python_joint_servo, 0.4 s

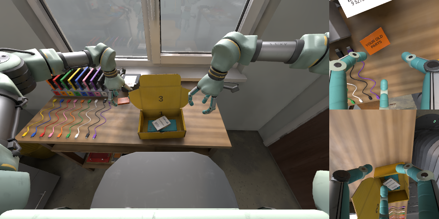R joints 109 40 -107 110 -101 89 80, 465 -160 149, -1 13 -99, -76 65 9, 57, tips 0 -36 147, 32 18 147, -32 18 147. L joints 99 34 -111 77 -106 92 -67, 587 246 74, 0 0 -100, 19 -98 0, 82, tips 0 49 147, 42 -24 147, -42 -24 147. Torso joints 244. Base. Head 0 49. Camera 104 0 536, 65 0 -76, 0 -100 0
right.servo_j([1.907, 0.704, -1.859, 1.912, -1.755, 1.560, 1.397])
right.gripper.move(0.057)
right.move_thumb(0.000, -0.036, 0.147)
right.move_index(0.032, 0.018, 0.147)
right.move_middle(-0.032, 0.018, 0.147)
left.servo_j([1.735, 0.595, -1.933, 1.339, -1.850, 1.603, -1.164])
left.gripper.move(0.082)
left.move_thumb(0.000, 0.049, 0.147)
left.move_index(0.042, -0.024, 0.147)
left.move_middle(-0.042, -0.024, 0.147)
torso.move(0.244)
base.move(0.000, 0.000, 0.000)
head.move(0.000, 0.854)

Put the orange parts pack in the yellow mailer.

right.servo_j([1.928, 0.728, -1.846, 1.630, -1.615, 1.606, 0.537])
right.gripper.move(0.048)
right.move_thumb(0.000, -0.031, 0.146)
right.move_index(0.025, 0.014, 0.146)
right.move_middle(-0.025, 0.014, 0.146)
left.move_thumb(0.000, 0.050, 0.147)
